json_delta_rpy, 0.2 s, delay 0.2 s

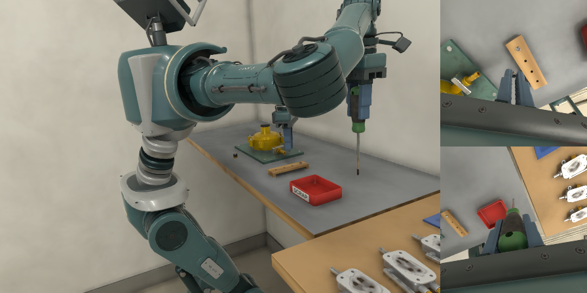R 319 -418 229, -2 -1 -100, -32 -95 2, 32. L 366 -119 78, 0 -1 -100, -80 -60 1, 8. Base. Camera -234 -866 380, 41 87 -29, 88 -45 -11

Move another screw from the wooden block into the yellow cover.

{"right": {"grip": 0.00}, "left": {"position": {"x": 21.3, "y": 50.1, "z": 15.3}, "rotation": {"roll": 0.1, "pitch": -0.2, "yaw": 16.9}, "grip": 0.00}}
